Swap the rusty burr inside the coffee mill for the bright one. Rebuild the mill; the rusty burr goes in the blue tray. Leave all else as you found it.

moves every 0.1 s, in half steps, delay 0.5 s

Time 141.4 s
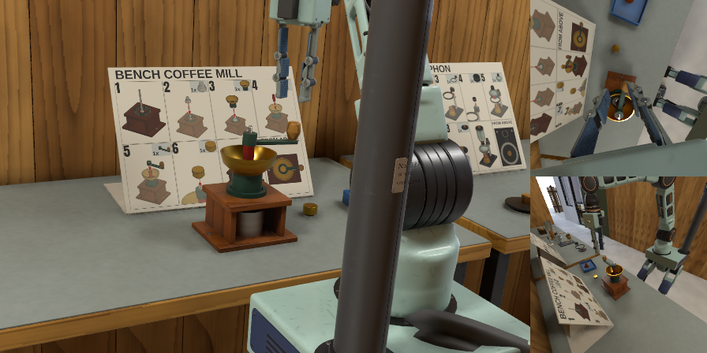C518 R518559569500600500584500446039e529483481

R518542520501462498500
R514546518500464500500
R514548515500462500503
R512546511502462501500
R509546511502462501500
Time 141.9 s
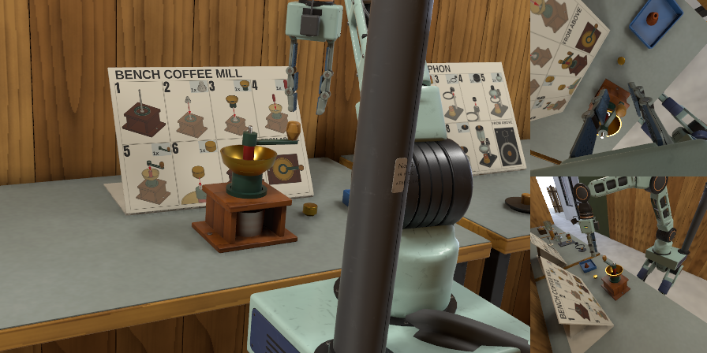C518 R525567577500600500598500480042e531487490

R509550509500462500500
R507550507500462500500
R507548507502462501500
R505550506502462501500
R504550505500462500500
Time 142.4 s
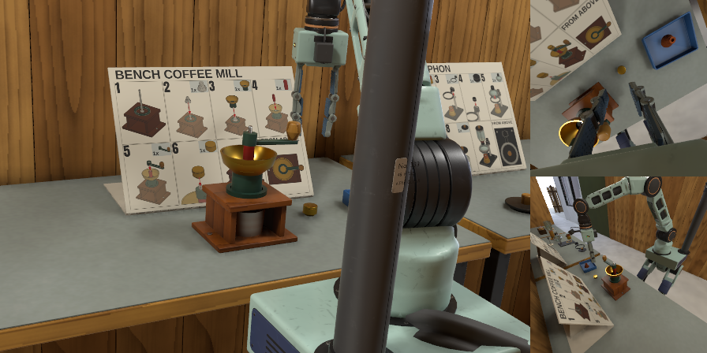C518 R529580581500600500599500516045e533490495

R502550504501462498500
R503550502501464498500
R502550501500462500500
R503548502500462500500
R502546501502466501500
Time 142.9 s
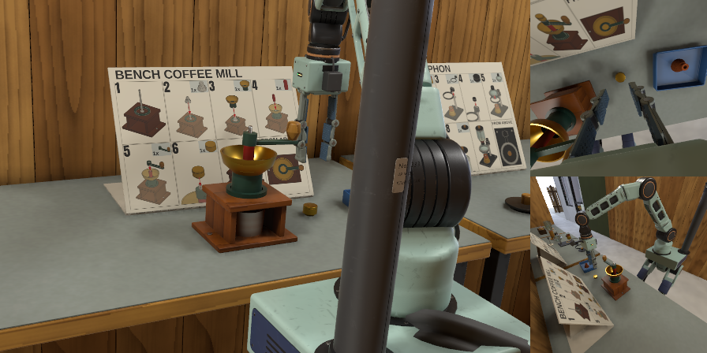C518 R530593583499600500587501550045e535494500

R500538500502472501500
R500526500500480500500
R500512500500490500500
hold
hold
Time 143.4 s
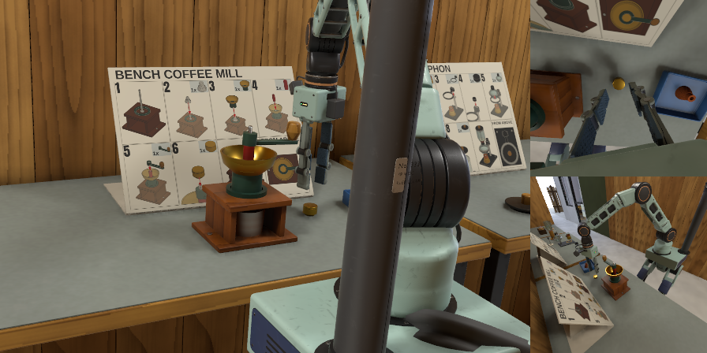C518 R531607584500600500564500577045e537498505

hold
R500520500
R500536500
R500540500
R500528500
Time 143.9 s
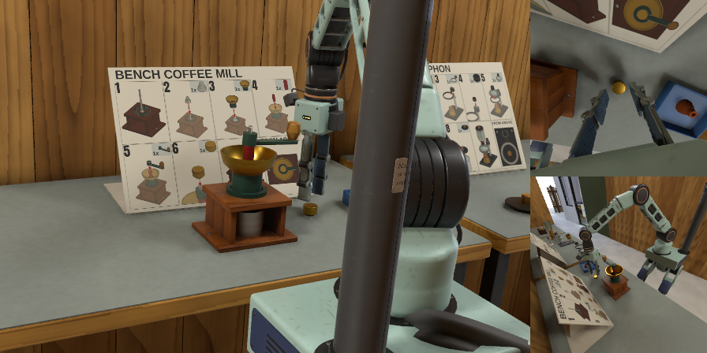C518 R531612584500600500554500584045e538500507

R501514498
hold
R500500500
R500500500500500500478
hold
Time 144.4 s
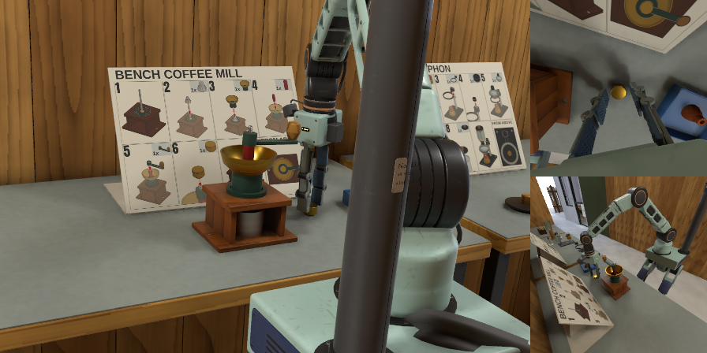C518 R531618584500600500554500584045e538503509

hold
hold
hold
hold
hold
R500500500500500500490
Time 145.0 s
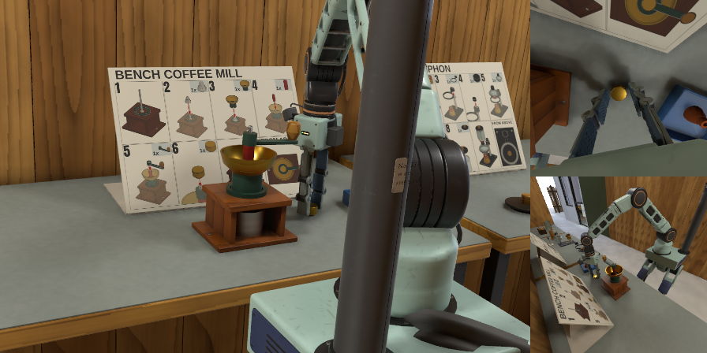C518 R531619584500600500554500584038e538503510

hold
hold
hold
hold
R500488500
R500472500
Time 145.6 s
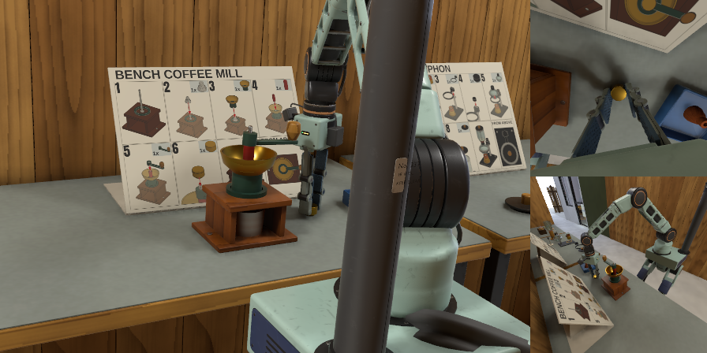C518 R531619584500600500554500584029e538503510

R500444500500496500500
R500420500500494500500
R499404502500492500500
R498400499500492500500
R495400494498492499500
R491396491500490500500
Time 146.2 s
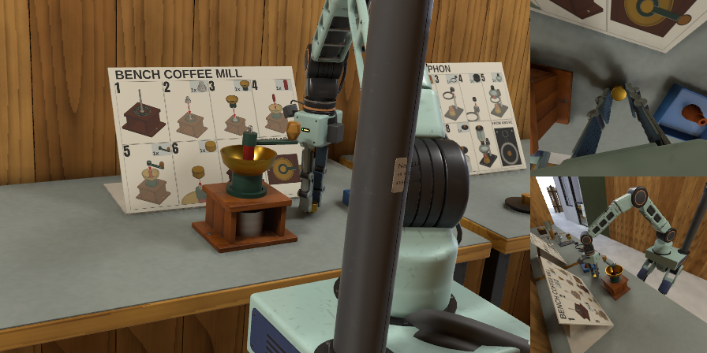C518 R531617584500600500554500584029e538502509

R483400486500490500500
R476402478497492500500
R468410469497492500500
R460418464500492500500
R452426453500492500500
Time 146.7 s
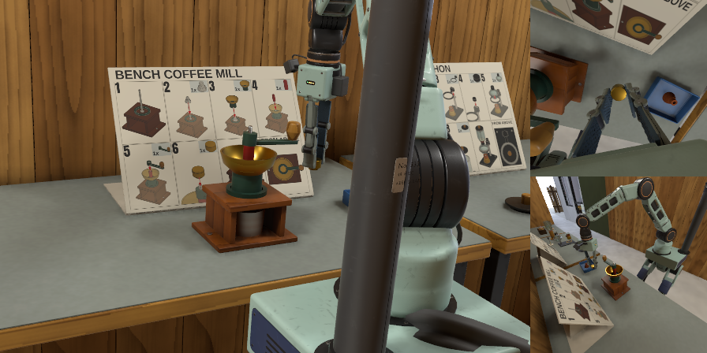C518 R531592583500600501548499588029e539494500

R444436445498492499500
R436452439498490499500
R431468435499490502500
R430492433499492502500
R435516436497492500500
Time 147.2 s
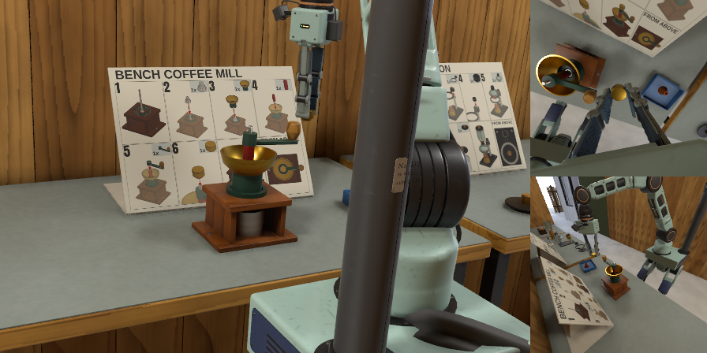C518 R524566577500600501541499591029e539486490

R447540450498492499500
R466552468500494500500
R484540484
R496522495499498502500
hold
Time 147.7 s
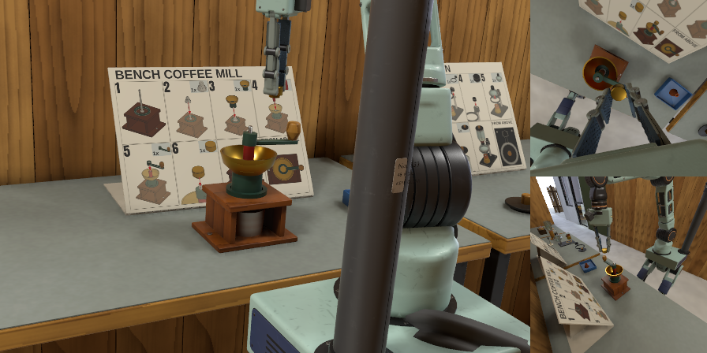C518 R506555560500600501533499594029e536479477

R502502501
R500500500
hold
hold
R500504500
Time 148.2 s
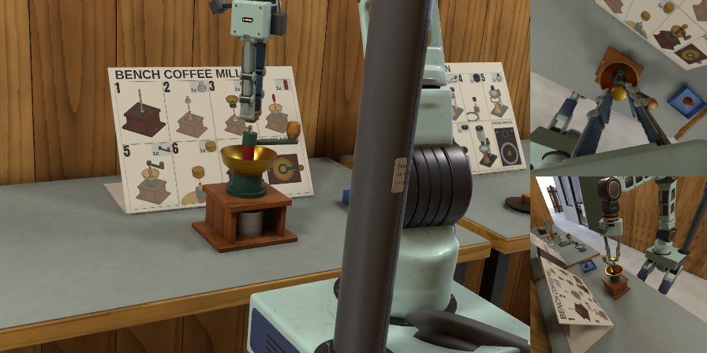C518 R498565552500600500528500596029e534478474

R500508500
R500510500
R500510500
R500510500
R500510500
R500510500
R500510500
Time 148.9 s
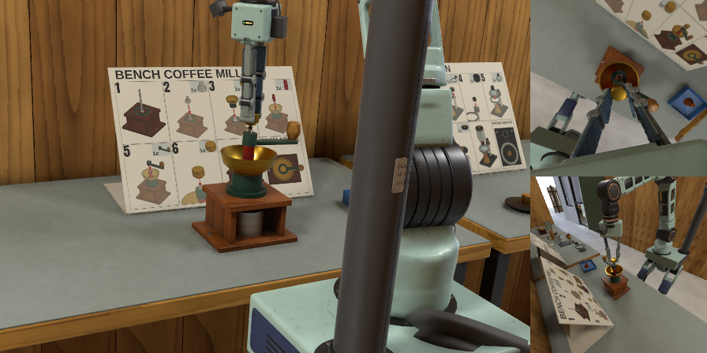C518 R498566552500600500528500596029e534478474

R500500500
hold
hold
hold
hold
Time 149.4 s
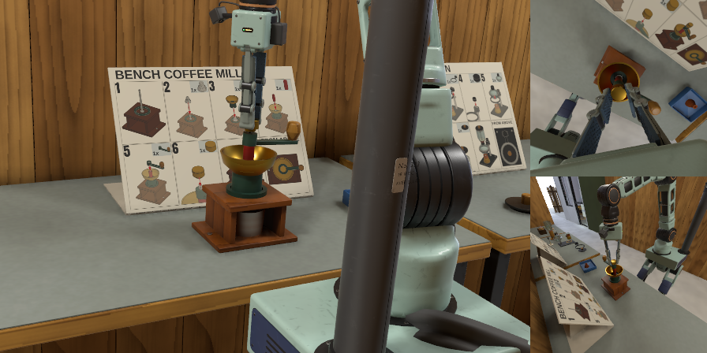C518 R498569552500600500528500596029e534478475

hold
R500500500500542500500
R500500500500584500500
R500500500500598500500
R500500500500600500500
R498500499500600500500
R498500499500600500500
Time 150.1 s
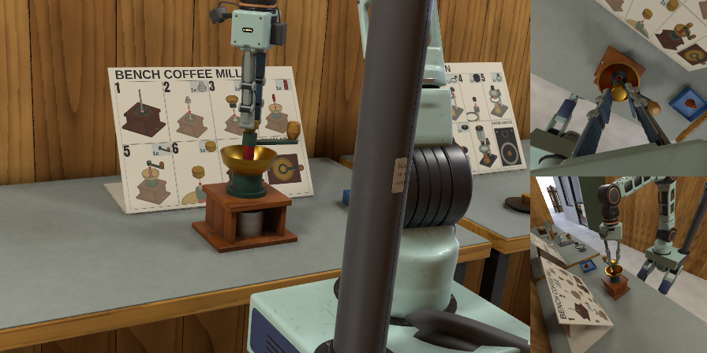C518 R498569552500600500528500596029e534478475

R498500499500600500500
R498500499498598499500
R498500499498600499500
R498500499500598500500
R498500499501600498500
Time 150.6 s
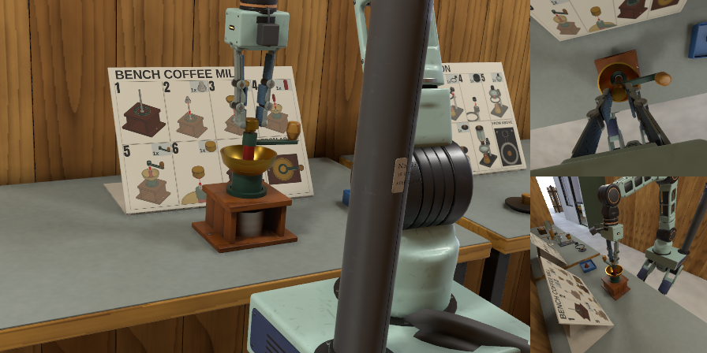C518 R498569552500600500591500541029e532478473

R498500499498600499500
R497500500498600499500
R497500500498600499500
R497500500500600500500
R497500500500600500500
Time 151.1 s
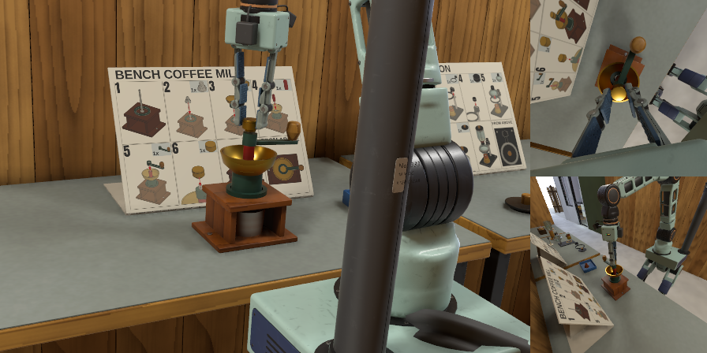C518 R499569552499600500587501451029e530478472

R497500500500600500500
R497500500500600500500
R497500500500598500500
R497500500500592500510
R497500500500560500500
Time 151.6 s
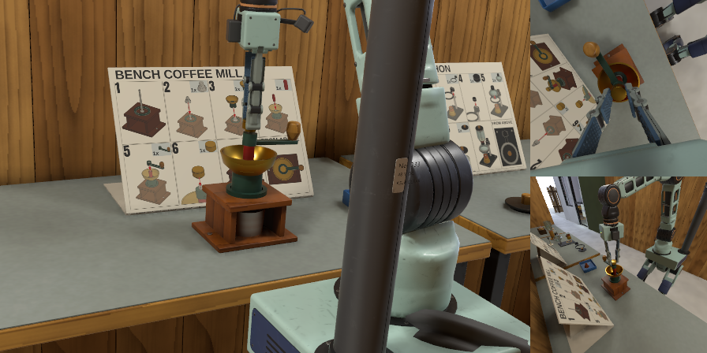C518 R499569552500600500511500401029e527479471

hold
hold
R502500501500492500500
R502500501500454500500
R500500500500412500500
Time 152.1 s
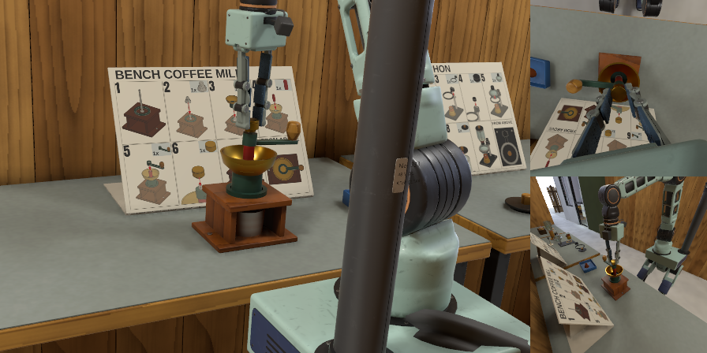C518 R498569552500600500428500430030e524479470

R500500500500392500500
R500500500500390500500
R500500500500392500500
R500500500500390500500
R500500500500390500500
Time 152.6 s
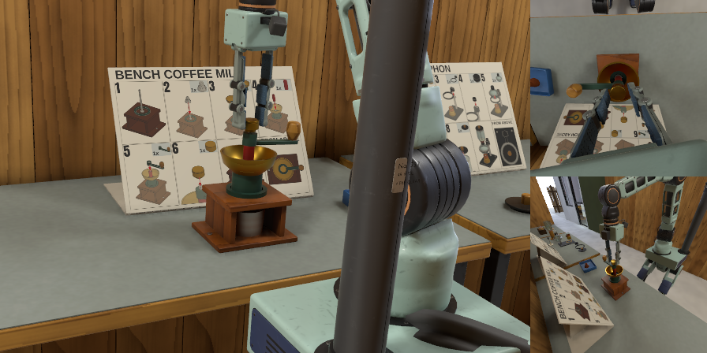C518 R498569552500600500431500428039e524479470

R500500500499390502500
R500500500499390502500
R502500501500388500500
R500500500500390500500
R498500499500392500500
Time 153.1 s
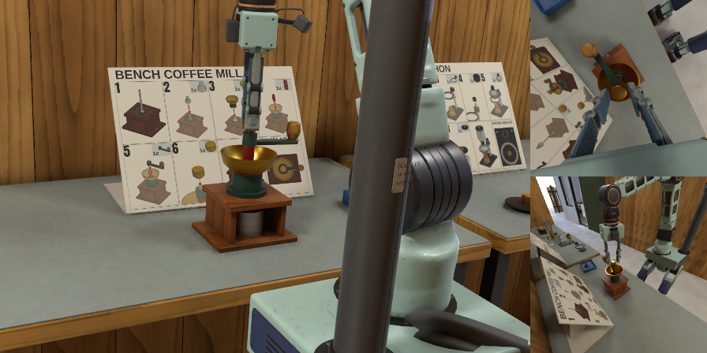C518 R498569552500600500526500403039e527479472

R500500500500390500500
R500500500500390500500
R500500500500390500500
R500500500500388500500
R500500500500390500500
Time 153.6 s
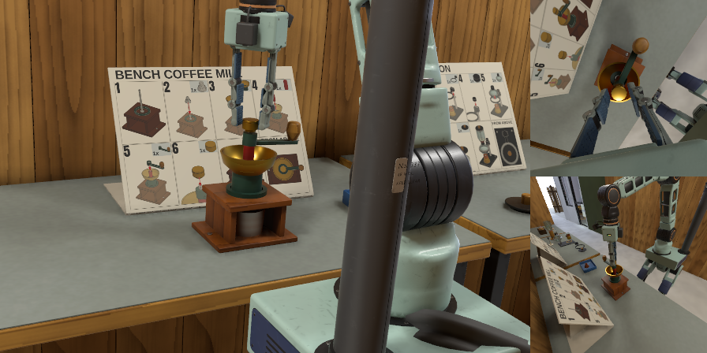C518 R498569552500600500596500473039e530479473

R500500500500390500500
R500500500500390500500
R500500500499390502500
R500500500499390502500
R502500501500392500500
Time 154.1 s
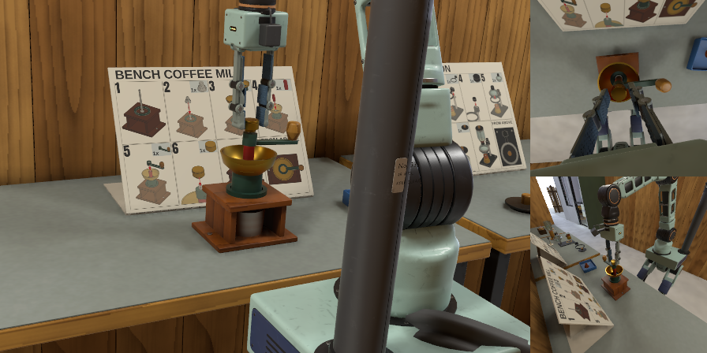C518 R498569552500600500572500569039e533478474

R500500500500390500500
R500500500500388500500
R500500500500388500500
R500500500500388500500
R500500500502390501500
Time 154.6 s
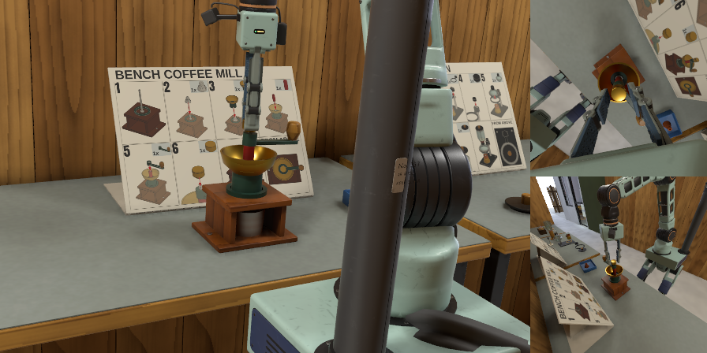C518 R498569552500600500477500597039e536479475

R500500500500396503500
R500500500500434500500
hold
hold
R503500500500500500484
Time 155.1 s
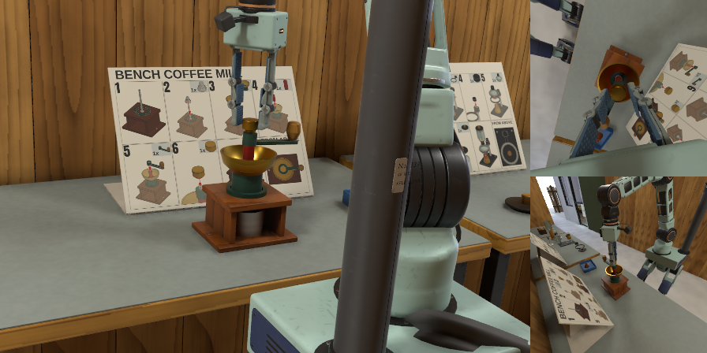C518 R498569552500600500405500530039e538479477

hold
R500500500
hold
hold
hold
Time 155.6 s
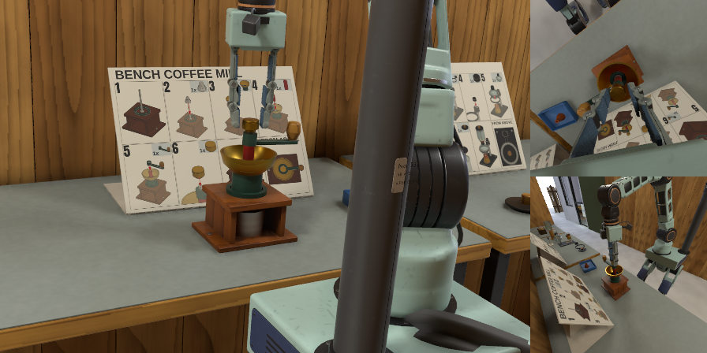C518 R498569552500600500402500481039e540479478

R498500499500502500490
hold
hold
hold
hold
R498500499500546500500
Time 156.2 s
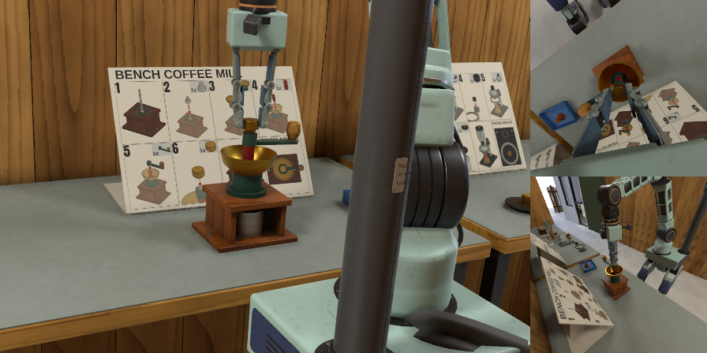C518 R498569552500600500402500481029e540479477

R498500499500592500500
R498500499500608500500
R498500499500608500500
R498500499500610500500
R497500500500612500500
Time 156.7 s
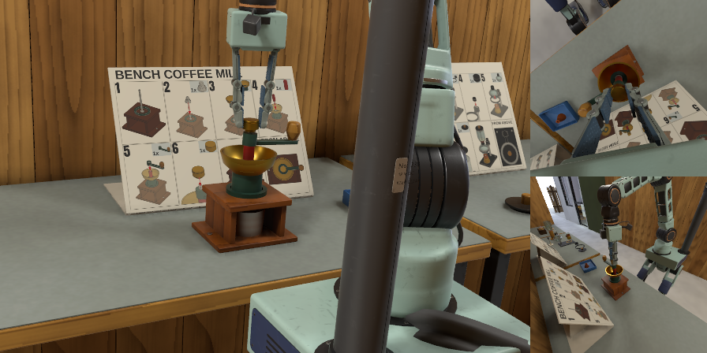C518 R498569552500600500401500485029e540479477

R497500500500612500500
R497500500500608500500
R497500500500610500500
R497500500500610500500
R497500500500610500500
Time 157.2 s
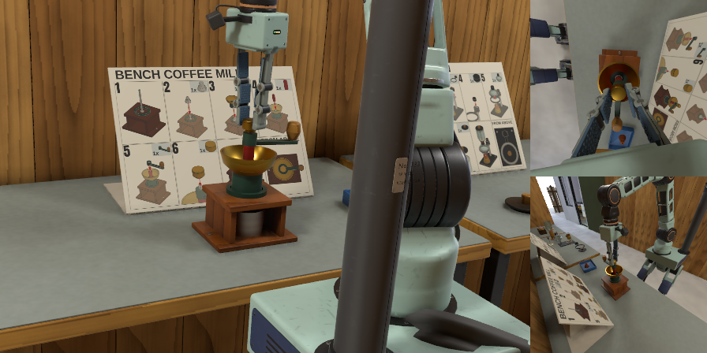C518 R498569552500600500436500577029e537479476

R497498500500612500500
R497498500500610500500
R497498500500610500500
R497498500500610500500
R497498500500612500500
